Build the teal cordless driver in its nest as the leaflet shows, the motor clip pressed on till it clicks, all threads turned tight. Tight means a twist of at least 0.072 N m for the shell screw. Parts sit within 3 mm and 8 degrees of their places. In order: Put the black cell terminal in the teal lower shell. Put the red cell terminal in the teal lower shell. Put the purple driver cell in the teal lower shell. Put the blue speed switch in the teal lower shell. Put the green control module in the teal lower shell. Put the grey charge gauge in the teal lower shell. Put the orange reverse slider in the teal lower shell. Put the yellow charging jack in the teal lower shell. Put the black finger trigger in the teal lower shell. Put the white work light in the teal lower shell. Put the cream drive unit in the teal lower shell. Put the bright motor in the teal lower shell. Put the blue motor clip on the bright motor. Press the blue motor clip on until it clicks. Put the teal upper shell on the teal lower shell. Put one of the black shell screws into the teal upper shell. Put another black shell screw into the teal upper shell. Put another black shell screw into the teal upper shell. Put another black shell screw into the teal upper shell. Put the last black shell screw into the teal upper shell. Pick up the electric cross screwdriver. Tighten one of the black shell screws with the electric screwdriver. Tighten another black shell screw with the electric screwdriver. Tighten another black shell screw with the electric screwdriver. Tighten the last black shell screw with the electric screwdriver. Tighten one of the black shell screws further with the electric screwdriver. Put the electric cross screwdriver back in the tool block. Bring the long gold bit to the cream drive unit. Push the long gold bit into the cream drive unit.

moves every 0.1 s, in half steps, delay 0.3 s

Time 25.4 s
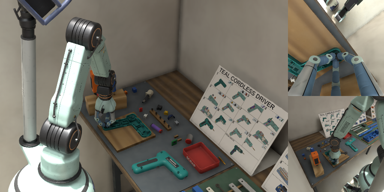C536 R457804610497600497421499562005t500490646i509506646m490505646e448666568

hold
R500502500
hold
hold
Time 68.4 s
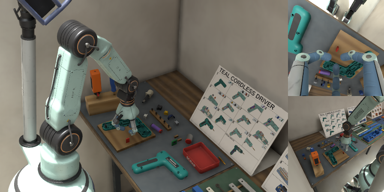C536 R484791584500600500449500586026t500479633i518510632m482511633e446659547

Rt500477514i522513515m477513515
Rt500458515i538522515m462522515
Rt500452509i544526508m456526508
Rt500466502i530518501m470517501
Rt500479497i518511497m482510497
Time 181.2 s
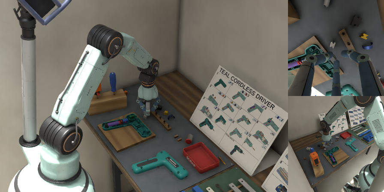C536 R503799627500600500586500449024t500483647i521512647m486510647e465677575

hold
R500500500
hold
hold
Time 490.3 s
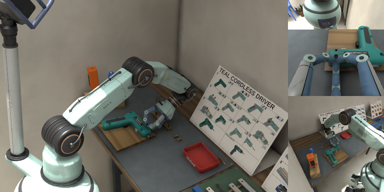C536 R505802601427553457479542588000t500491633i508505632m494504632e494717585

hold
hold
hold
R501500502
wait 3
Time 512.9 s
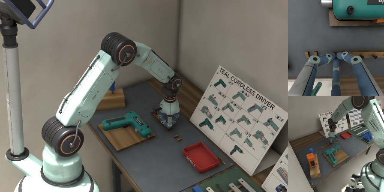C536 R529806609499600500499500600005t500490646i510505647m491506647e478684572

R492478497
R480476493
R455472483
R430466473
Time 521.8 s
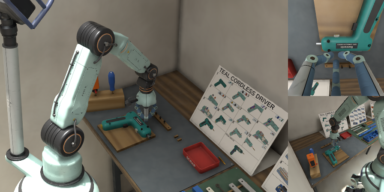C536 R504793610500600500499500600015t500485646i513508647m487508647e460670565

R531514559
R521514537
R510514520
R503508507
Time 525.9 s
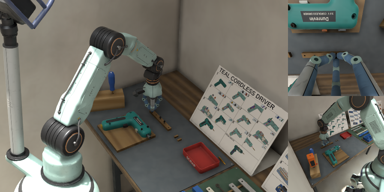C536 R509798631500600500499500600004t500490647i509506647m492505647e467681579

R429484487
R456500491
R477510496
R491508499
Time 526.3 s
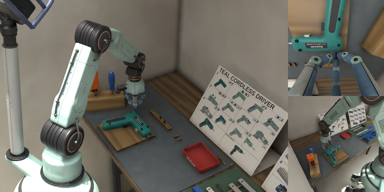C536 R489792628500600500499500600004t500490647i509506647m492505647e456671572

hold
hold
hold
R505502502
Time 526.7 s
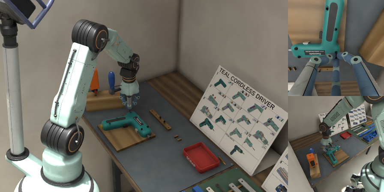C536 R484793627500600500499500600004t500490647i509506647m492505647e453670571

R508504505
hold
hold
hold
hold
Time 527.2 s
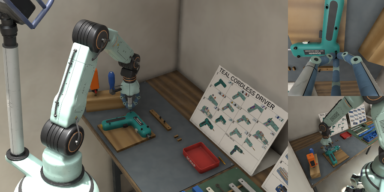C536 R485793628500600500499500600004t500490647i509506647m492505647e454670572

hold
R499504498
R499508498
R500510500
R500510500499500498500
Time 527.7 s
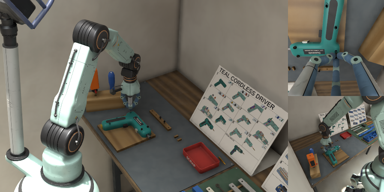C536 R485793628500600500499500600004t500490647i509506647m492505647e454671572

R500508500
R500506500
R500502500
hold
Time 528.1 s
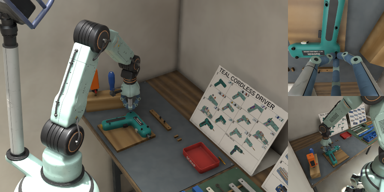C536 R485795628501600500499500600004t500490647i509506647m492505647e454671573

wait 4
R500502500
hold
hold
hold
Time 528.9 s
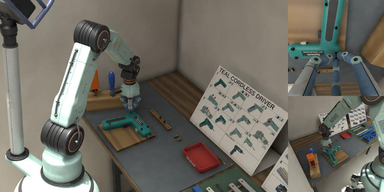C536 R485796628501600500499500600004t500490647i509506647m492505647e454672573

hold
hold
hold
R500502500
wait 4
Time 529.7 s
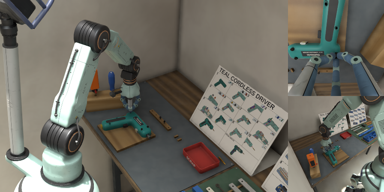C536 R485796628501600500499500600004t500490647i509506647m492505647e454672574

hold
hold
R500502500
hold
R500500500501500502500
hold
R500500500
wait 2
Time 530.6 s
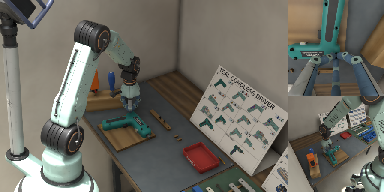C536 R485796628500600500499500600004t500490647i509506647m492505647e455672574

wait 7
R500502500
hold
hold
hold
hold
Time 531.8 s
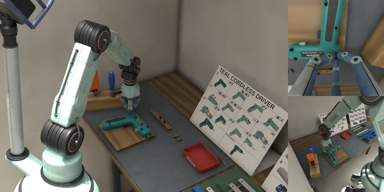C536 R485797628500600500499500600004t500490647i509506647m492505647e455672574

hold
hold
hold
R500502500
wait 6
R500502500
R500504500
R500504500
hold
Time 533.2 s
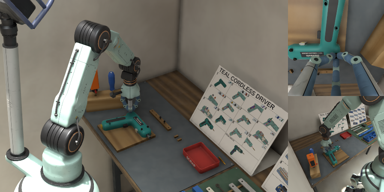C536 R485797628500600500499500600004t500490647i509506647m492505647e455672574

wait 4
Rt500495499i504502500m496502500
hold
Rt500495499i504502500
Rt500494500i503502500m497502500
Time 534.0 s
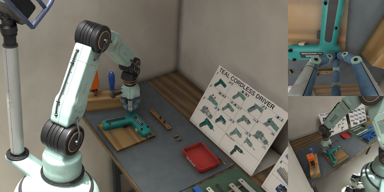C536 R485798628500600500499500600004t500490647i509506647m492505647e455672574

Rt500497501i501501500
Rt500500501
hold
hold
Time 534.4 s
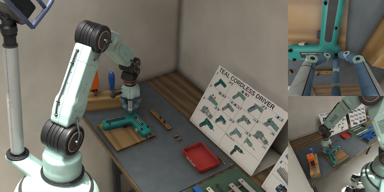C536 R485798628500600500499500600014t500484646i513508647m488507647e455672574

Ri500499500
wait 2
R500494500
R502484499
R509478501
R522478500
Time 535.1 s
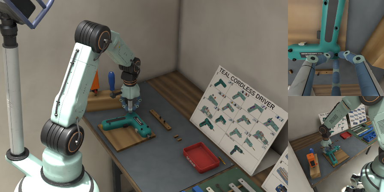C536 R485798628500600500499500600015t500484647i514507647m487508647e455672574

R553486499
R587498497
R608510497499500498500
R615518499
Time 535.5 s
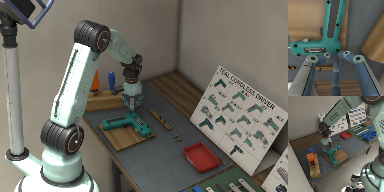C536 R489793628500600500499500600015t500484647i514507647m487508647e455671572

R604520499
R583520498
R555518498
R530516499
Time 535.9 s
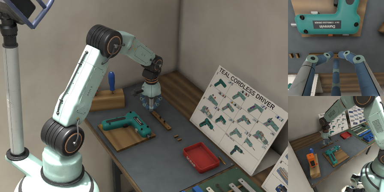C536 R512796627500600500499500600015t500484647i514507647m487508647e465677575

R513510499
hold
hold
hold
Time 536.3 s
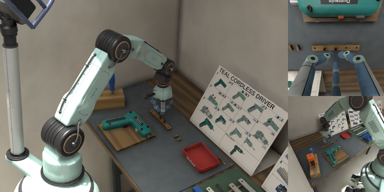C536 R522799627500600500499500600015t500484647i514507647m487508647e472684578

R497502499
R495506498
R492514495
R488520492
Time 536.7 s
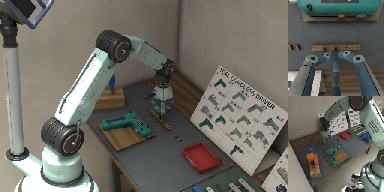C536 R523799627500600500499500600015t500484647i514507647m487508647e473684578

R489522494
R494522496
R497518497
R499512498
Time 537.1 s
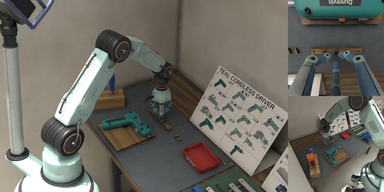C536 R521803625500600500499500600015t500484647i514507647m487508647e472684578

hold
hold
hold
hold
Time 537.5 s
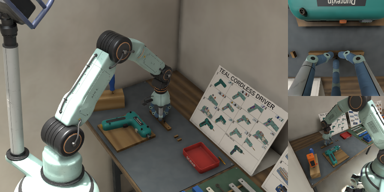C536 R520806625500600500499500600015t500484647i514507647m487508647e473685579

R501502502
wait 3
Rt500506499i495498499m504497500
hold
Rt500505500i495498500m504497500
hold
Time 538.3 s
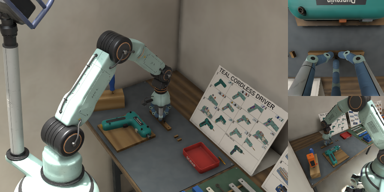C536 R520806625500600500499500600015t500484647i514507647m487508647e473685579

Ri497498500m504498499
Rt500502500i496497499m505498499
Rt500503499i495497498m507497498
Rt500504498i494497497m507497497
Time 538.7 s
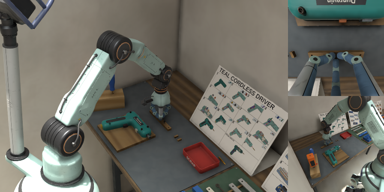C536 R520806625500600500499500600007t500489647i510506647m489506647e473685579

Rt500504497m508497496
Rt500505496i495498497m507497496
hold
hold
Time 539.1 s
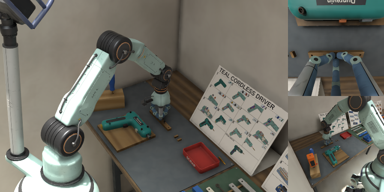C536 R520806625500600500499500600005t500490647i509505648m491505648e473685579

R499496498
R499490498
R500484500
R500482500
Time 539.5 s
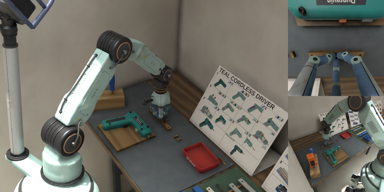C536 R520806625500600500499500600005t500490646i510505647m492506647e473685579

R496474500
R487466499
R457460495
R423460489
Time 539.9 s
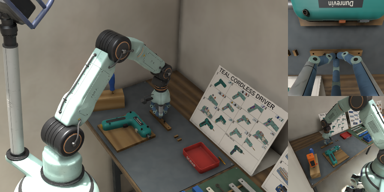C536 R520803625501600500499500600005t500490646i510506648m492506647e472684578

R392468486
R378480484
R371484483
R376486483
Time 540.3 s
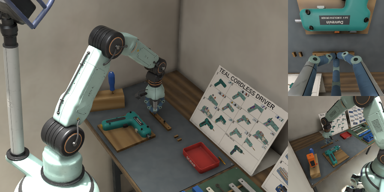C536 R511795624501600500499500600005t500491646i510506648m492506647e465676574

R390492486
R412498489
R441508492
R471516496
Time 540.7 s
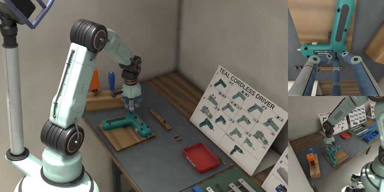C536 R484791620501600500499500600005t500491646i510506648m492506647e451667566

R489512500
R498504501501500502500
R500500500
hold
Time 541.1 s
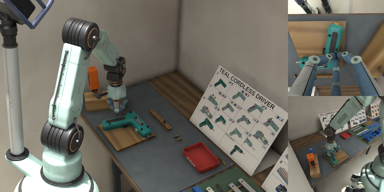C536 R470792619501600500499500600005t500491646i510506648m492506647e446665564

hold
R498506501
R494512502
R496512501
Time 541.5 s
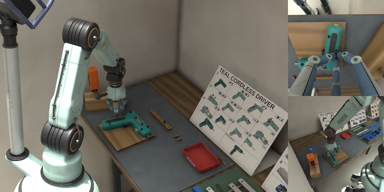C536 R470793619500600500499500600005t500491646i510506648m492506647e446665565

R498510501
R500506500
R500504500
R500504500
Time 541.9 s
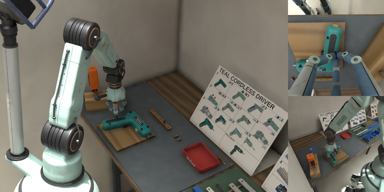C536 R469795619500600500499500600005t500491646i510506648m492506647e447666566

hold
hold
hold
hold
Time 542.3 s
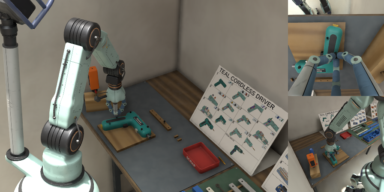C536 R469796619500600500499500600005t500491646i510506648m492506647e447666567

hold
R500502500
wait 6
R500502500
hold
hold
hold
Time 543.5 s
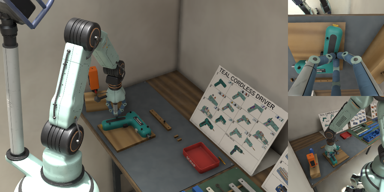C536 R469796619500600500499500600005t500491646i510506648m492506647e447666567

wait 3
R502502499
hold
R500500500
hold
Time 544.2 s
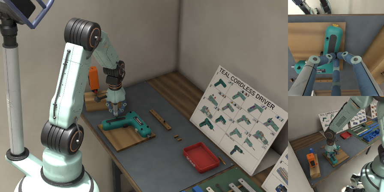C536 R469796619500600500499500600005t500491646i510506648m492506647e447666567

hold
hold
R500502500
hold
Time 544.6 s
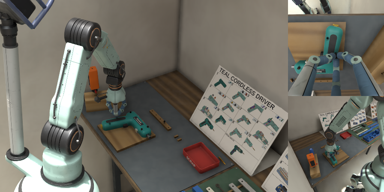C536 R469797619500600500499500600005t500491646i510506648m492506647e448666567

R500502500
hold
hold
hold
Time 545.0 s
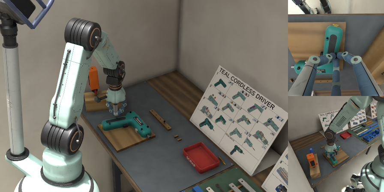C536 R469797619500600500499500600005t500491646i510506648m492506647e448666567

hold
R500502500498502501500
hold
R500504500
R500504500
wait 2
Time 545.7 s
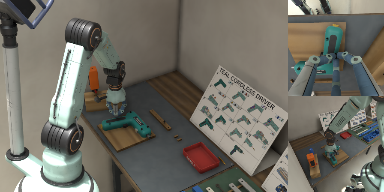C536 R469797619500600500500500600005t500491646i510506648m492506647e448667568

hold
hold
hold
Rt500493500i503502500m496502500
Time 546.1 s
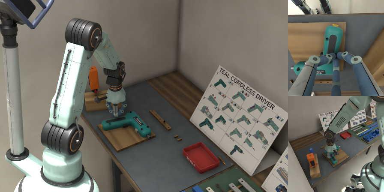C536 R469798619500600500500500600005t500491646i510506648m492506647e448667568

Rt500495499i504503500
Rt500495499i504503500
Rt500498500i502501500m496502500
Rt500499502m498501500
Rm499500500
hold
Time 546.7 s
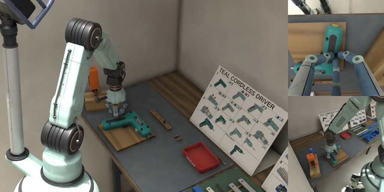C536 R469798619500600500500500600013t500486645i513508647m489507647e448667568

Ri499500499
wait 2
R500492500
R500484500
R506478500
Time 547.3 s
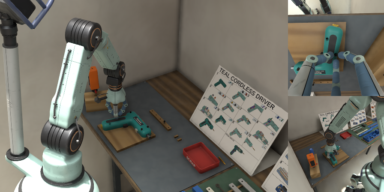C536 R469798619500600500500500600015t500484647i513508647m487508647e448667568

R517478500
R545484500
R573490500
R599500501
